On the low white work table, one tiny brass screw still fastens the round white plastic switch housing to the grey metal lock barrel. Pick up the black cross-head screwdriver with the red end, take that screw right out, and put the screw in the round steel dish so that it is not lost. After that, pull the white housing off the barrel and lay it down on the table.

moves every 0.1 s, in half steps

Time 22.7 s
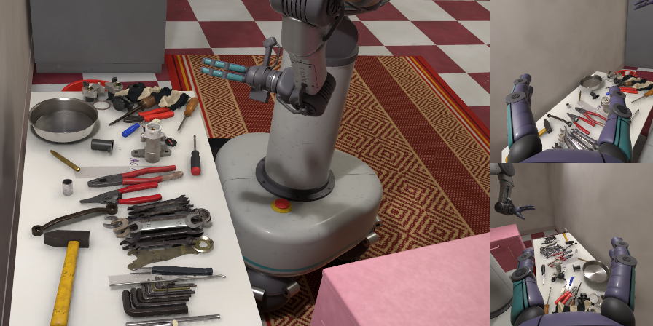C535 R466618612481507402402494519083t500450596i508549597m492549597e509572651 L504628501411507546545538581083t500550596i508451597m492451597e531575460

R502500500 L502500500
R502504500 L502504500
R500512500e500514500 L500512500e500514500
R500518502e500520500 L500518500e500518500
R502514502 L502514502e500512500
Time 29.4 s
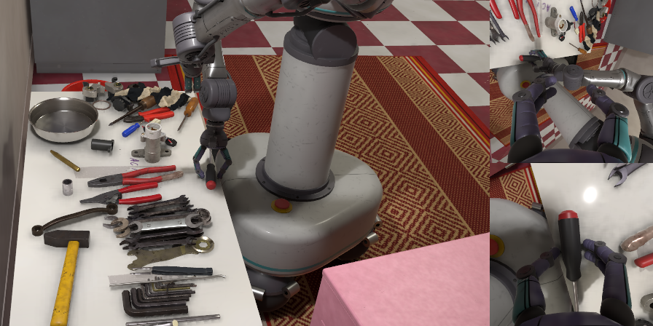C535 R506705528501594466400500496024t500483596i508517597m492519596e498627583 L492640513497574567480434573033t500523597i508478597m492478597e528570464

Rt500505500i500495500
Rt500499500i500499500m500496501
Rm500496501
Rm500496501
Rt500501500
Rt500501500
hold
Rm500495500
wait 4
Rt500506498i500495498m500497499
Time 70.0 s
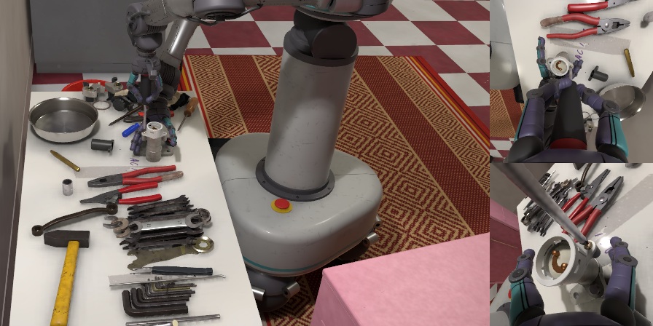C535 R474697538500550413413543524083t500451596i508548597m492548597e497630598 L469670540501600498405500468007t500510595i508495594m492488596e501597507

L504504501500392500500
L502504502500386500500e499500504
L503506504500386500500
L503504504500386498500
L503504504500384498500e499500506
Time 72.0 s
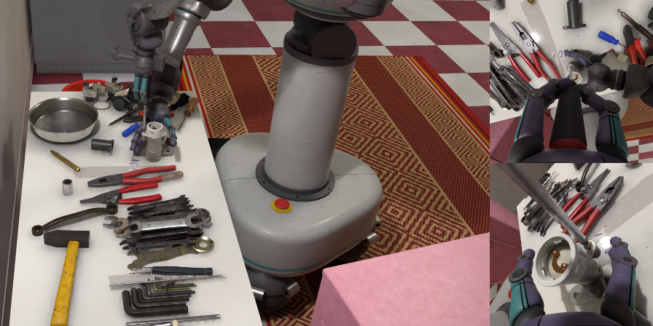C535 R474697538500550413413543524083t500451596i508548597m492548597e497630598 L468670541498600500509500600007t500510595i508495594m492488596e501588517

L502504498500394500500
L502500498500432500500
L502496500500484500500e499498494
L500496502500544500500
L500496502500592502500
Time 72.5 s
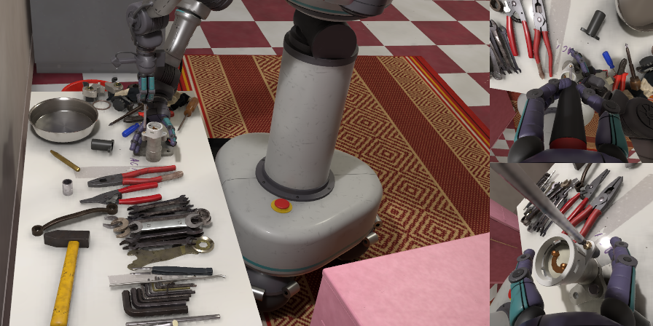C535 R474697538500550413413543524083t500451596i508548597m492548597e497630598 L468669541498600499474500597007t500510595i508495594m492488596e501587518

L501498504500612502500
L503500504500616500500
L502500502500616500500
L502500502500616500500e500516478
L504500501500616500500
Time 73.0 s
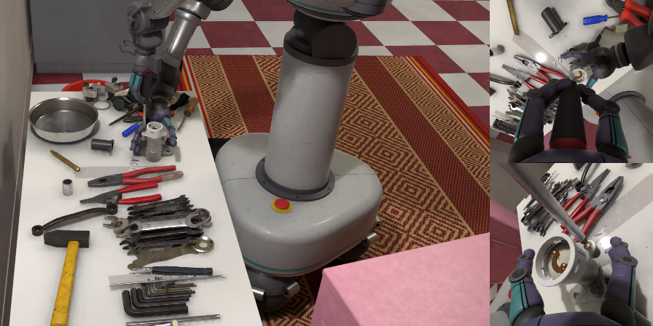C535 R474697538501550413413543524083t500451596i508548597m492548597e497630598 L468669542498600501565500576007t500510595i508495594m492488596e500589513

L504500501500616500500
L504500501500616500500
L504498499500616500500
L504498499500616500500e501512485
L504500499500616500500
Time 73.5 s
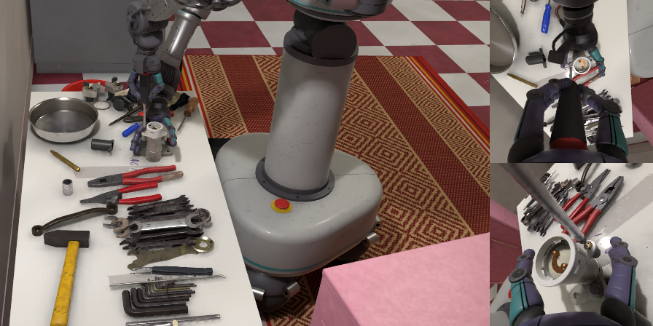C535 R474697538501550413413543524083t500451596i508548597m492548597e497630598 L469669542501600502594500465007t500510595i508495594m492488596e500592510

L504500497500616500500
L504500497500616500500
L502500498500616500500e502514489
L502500498500618500500
L502500498500616500500
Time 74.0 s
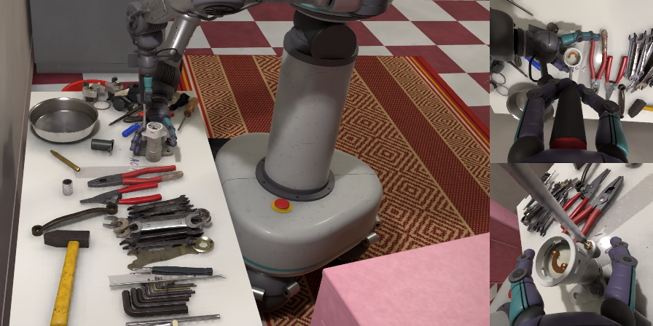C535 R474697538501550413413543524083t500451596i508548597m492548597e497630598 L469669541502600500511500401007t500510595i508495594m492488596e501595508

L500500498500616500500
L500500498500616500500
L500500498500616500500e503508493
L500498498500616500500
L498498498500616500500
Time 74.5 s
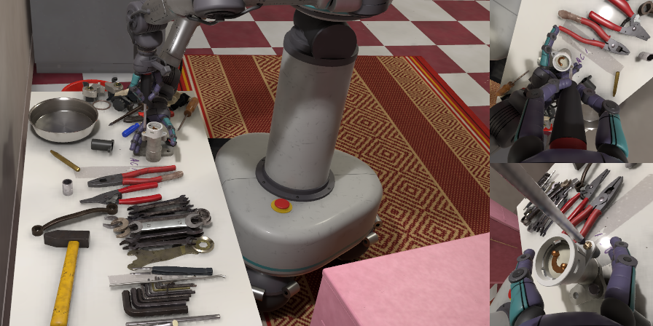C535 R474697538500550413413543524083t500451596i508548597m492548597e497630598 L469669540502600498423500437007t500510595i508495594m492488596e501596507

L498500498500618500500
L498500500500610500500e503508493
L500500500500576502500
L500500500500538502500
L500500500500514500500
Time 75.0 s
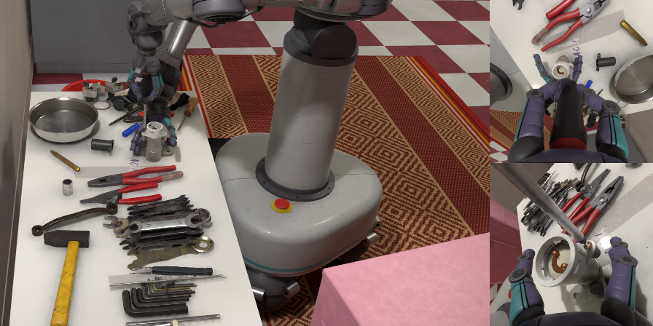C535 R474697538501550413413543524083t500451596i508548597m492548597e497630598 L468669540499600498403500523007t500510595i508495594m492488596e501597506

hold
hold
L502502502
L500504502500498500500
L500504502500486500500
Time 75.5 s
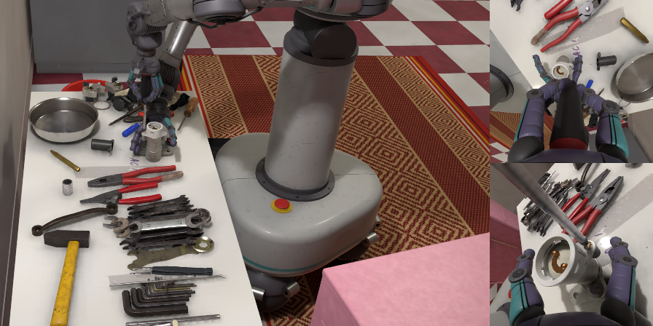C535 R474697538501550413413543524083t500451596i508548597m492548597e497630598 L468670540500600498402500522007t500510595i508495594m492488596e501598506

L502502500500472500500
L502502500500458500500
L502504500500448500500
L504504499500438500500
L504504499500428500500e500504500
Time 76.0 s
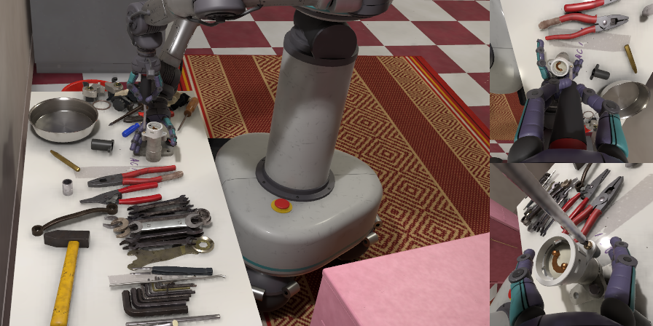C535 R474697538500550413413543524083t500451596i508548597m492548597e497630598 L469670540501600498403500475007t500510595i508495594m492488596e501597507

L504504501500410500500
L504506501500392500500
L502506502500386500500
L502504502500386500500e500500502
L505504503500384500500t500479487m500523487
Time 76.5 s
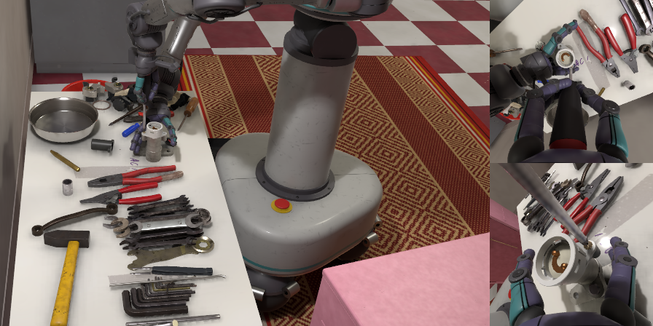C535 R474697538501550413413543524083t500451596i508548597m492548597e497630598 L469670541502600499469500405007t500510595i508495594m492488596e501596508

L503506504500384500500
L501506504500386500500e501500504
L500504502500384500500
L500504502502384500500
L501506504502386500500e501496504
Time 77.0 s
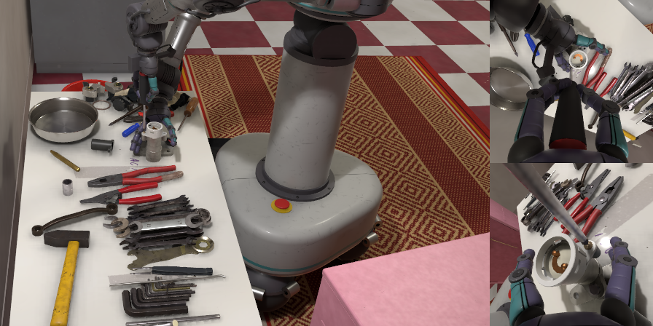C535 R474697538501550413413543524083t500451596i508548597m492548597e497630598 L469670542502600501562500421007t500510595i508495594m492489596e501594509

L500504502500386500500
L498504502500384500500
L498506502500384500500e501498506
L498504500500384500500
L498504498500384500500
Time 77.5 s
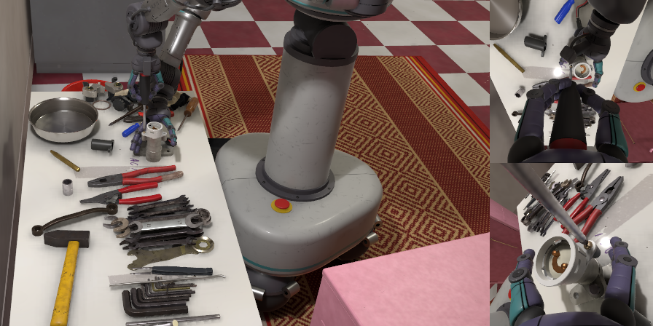C535 R474697538501550413413543524083t500451596i508548597m492548597e497630598 L468670542500600501596500528007t500510595i508495594m492488596e500592511

L498504498500386502500
L500504500500386502500
L500504498500384500500e500496512
L500504498500384500500
L499504496500384502500
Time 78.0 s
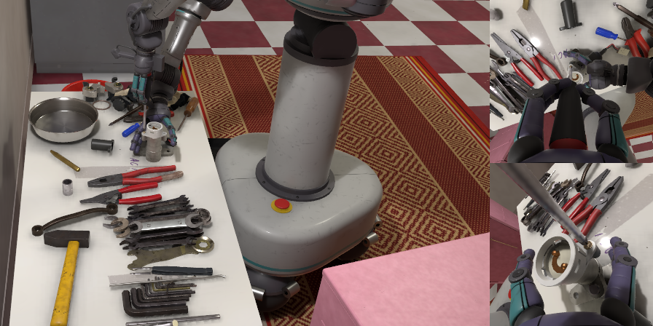C535 R474697538501550413413543524083t500451596i508548597m492548597e497630598 L468670541498600500520500598007t500510595i508495594m492488596e500589515

L502504498500384502500
L502504498500392500500
L502500498500434500500
L502496500500484500500e501496494
L500496502500544500500
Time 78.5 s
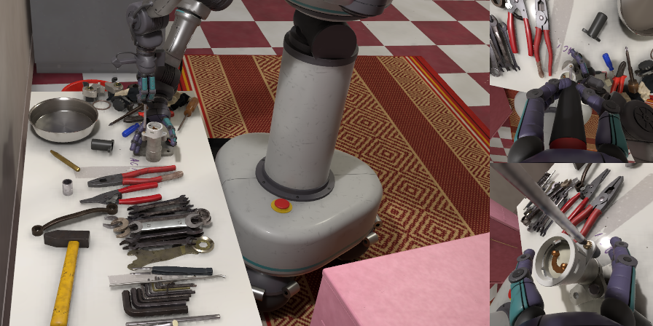C535 R474697538501550413413543524083t500451596i508548597m492548597e497630598 L468669541499600499462501592007t500510595i508495594m492488596e501587518

L500498502500592502500
L500498502500612502500
L502498502500616500500
L503500504500616500500e500516478
L503500504500616500500
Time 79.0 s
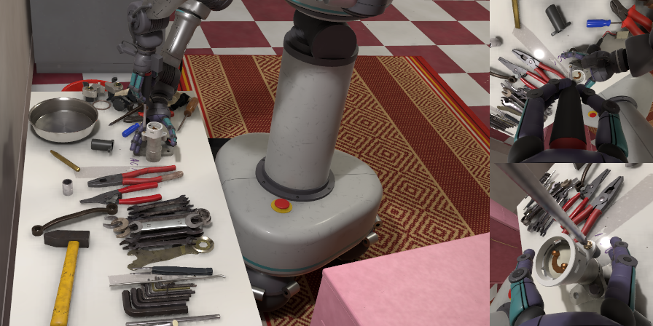C535 R474697538501550413413543524083t500451596i508548597m492548597e497630598 L468669542498600501566500575007t500510595i508495594m492488596e500589514

L502500502500616500500
L504500501500616500500
L504500501500616500500
L504498499500616500500e499516486
L504498499500616500500
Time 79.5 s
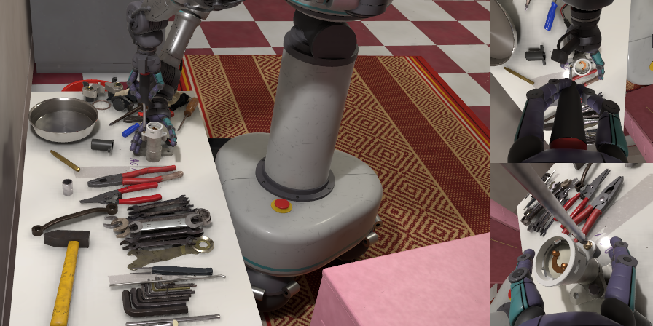C535 R474697538501550413413543524083t500451596i508548597m492548597e497630598 L469669542501600502597500475007t500510595i508495594m492488596e500592510

L504500499500616500500
L504500497500616500500
L504500497500616500500
L504500497500616500500e502514489
L502500498500616500500
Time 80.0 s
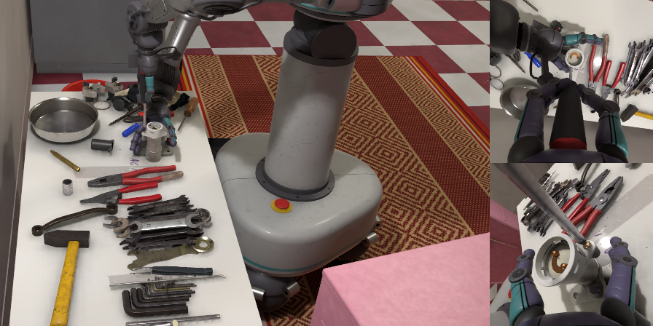C535 R474697538500550413413543524083t500451596i508548597m492548597e497630598 L469669541502600501522500402007t500510595i508495594m492488596e501595508

L501500496500616500500
L500500498500618500500
L500500498500618500500
L500500498500616500500e503508493
L500498498500616500500
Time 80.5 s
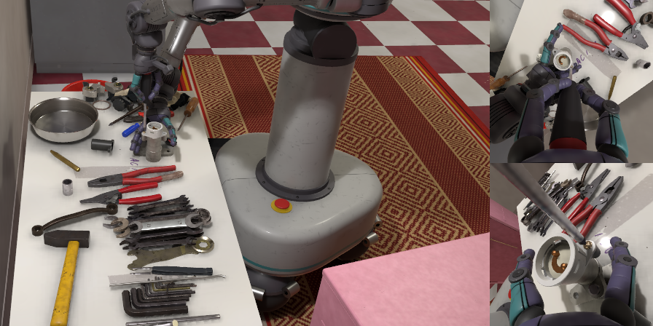C535 R474697538501550413413543524083t500451596i508548597m492548597e497630598 L469669540502600498422500437007t500510595i508495594m492488596e501596507

L498500498500616500500
L498500500500616502500
L498500500500610502500e501508494
L498498500500574500500
L500500500500536500500
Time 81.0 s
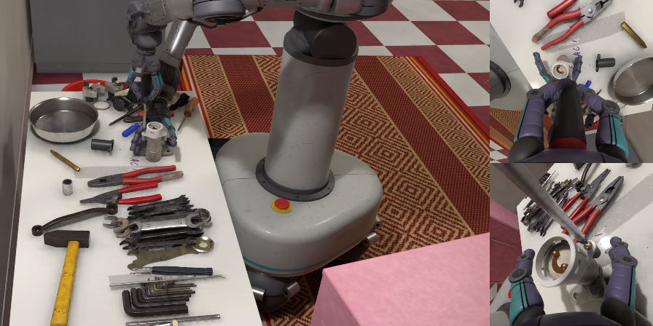C535 R474697538501550413413543524083t500451596i508548597m492548597e497630598 L468669540500600498402500517007t500510595i508495594m492488596e501598506

L502500500500514500500
L502500500
hold
hold
L500502500
L500504500500498500500
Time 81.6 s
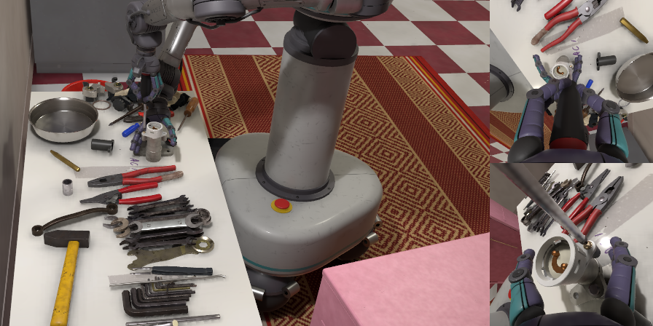C535 R474697538501550413413543524083t500451596i508548597m492548597e497630598 L468669540500600498403500523007t500510595i508495594m492488596e501598506

L502504502500488500500
L502502500500474500500
L502502500500458500500
L502504500500446500500
L504504499500438500500
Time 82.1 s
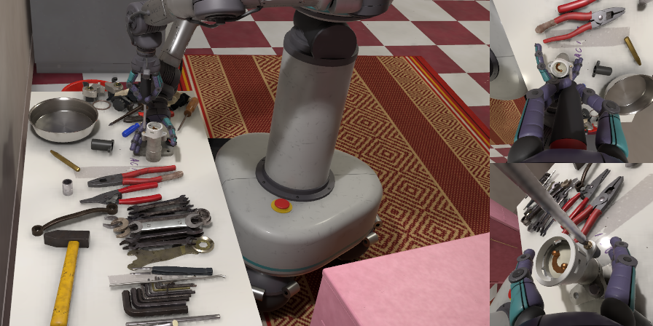C535 R474697538500550413413543524083t500451596i508548597m492548597e497630598 L469669540500600498401500488007t500510595i508495594m492488596e501598507

L504504501500428500500
L502504502500410500500e500506502
L504504501500394500500
L504506501500386500500
L502504502500384500500
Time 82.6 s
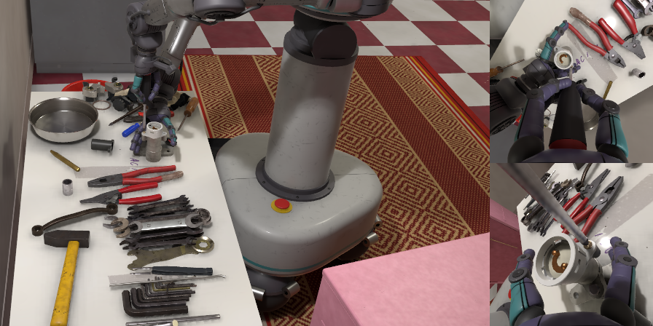C535 R474697538500550413413543524083t500451596i508548597m492548597e497630598 L469669541502600499450500414007t500510595i508495594m492488596e501597507

L503504504500384500500e500502502
L503506504500384500500
L502504502500384500500
L501504504502386500500
L501504504502386500500e500502500
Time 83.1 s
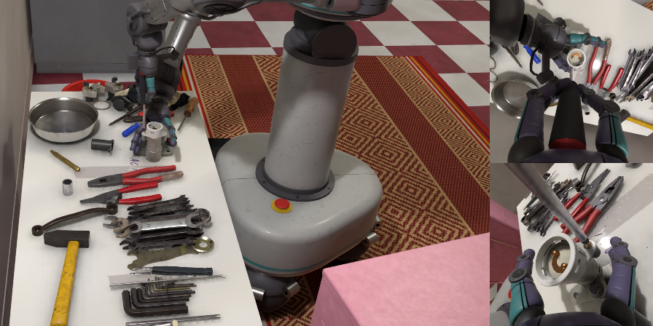C535 R474697538501550413413543524083t500451596i508548597m492548597e497630598 L469669542502600501552500415007t500510595i508495594m492489596e501595509

L500504502500384500500
L500506502500384500500
L498506502500384500500
L498504500502384500500
L498504500502384500500e499496506
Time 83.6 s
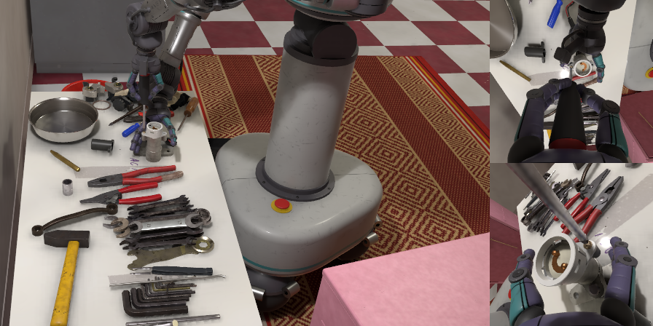C535 R474697538501550413413543524083t500451596i508548597m492548597e497630598 L468669542500600502600500507007t500510595i508495594m492488596e500593510

L500504500500386500500
L500504500500386500500
L498504500500384500500
L498504498500384502500e500494512
L500504498500384502500
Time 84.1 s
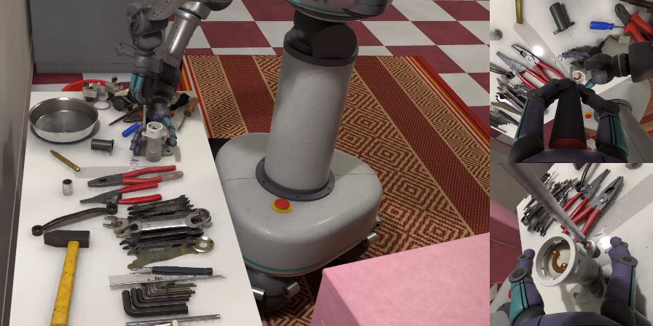C535 R474696538500550413413543524083t500451596i508548597m492548597e497630598 L468669541498600500541500591007t500510595i508495594m492488596e500590514

L502504498500384500500
L500504498500384500500
L502504498500392502500e500496512
L502500500500434502500
L500496500502484500500
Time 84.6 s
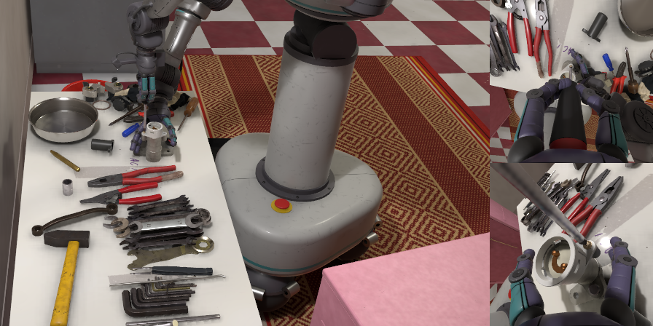C535 R474697538501550413413543524083t500451596i508548597m492548597e497630598 L468669541498600499461500592007t500510595i508495594m492488596e501588517

L500496502502544500500
L500496502500592502500
L500498502500612502500
L502500502500616500500
L503500504500616500500e499514484
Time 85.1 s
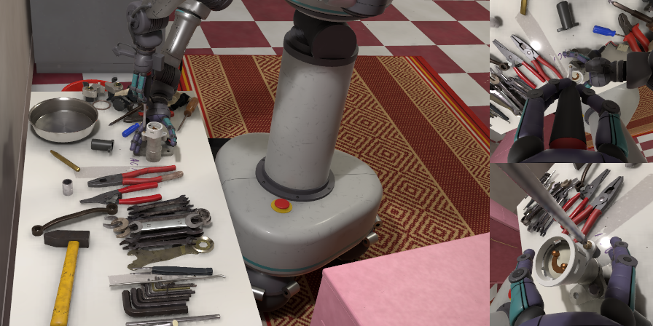C535 R474697538501550413413543524083t500451596i508548597m492548597e497630598 L468669542498600501548500588007t500510595i508495594m492488596e500589514

L503500504500616500500
L504500501500616500500
L504500499500616500500e501514484
L504498501500616500500
L504500499500616502500
